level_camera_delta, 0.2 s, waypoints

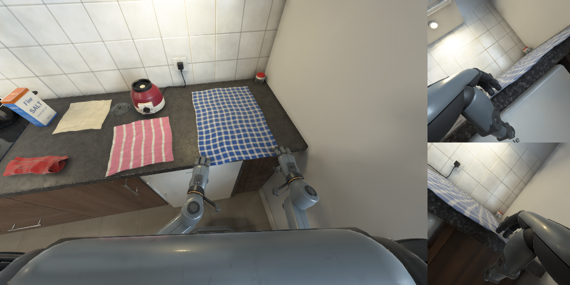R 303 634 344, -4 79 62, -3 -62 79, 75, tips 17 1 124, 28 92 125, 6 93 125, -17 93 121. L -37 635 291, 7 78 62, -8 62 -78, 75, tips 16 -1 124, 28 -92 124, 6 -92 124, -17 -93 121. Base. Head -2 55. Camera 1521, 0 82 57, 100 0 0

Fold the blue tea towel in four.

R501502500499500500497t500501500i500499500m500495500r500499500 L500502500499500500498t500500500i500502500m500503500r500500500
